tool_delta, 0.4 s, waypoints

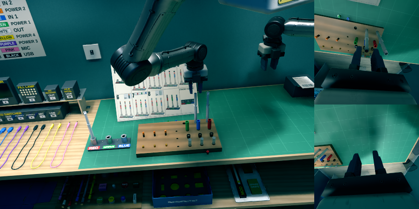R 448 521 1004, 0 100 0, 100 0 9, 32. L 113 561 923, 0 100 -1, 100 0 0, 27. Base. Camera 770, -5 56 83, 100 9 0

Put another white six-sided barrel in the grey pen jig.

R500500500 L500500542500500500500 B500500500
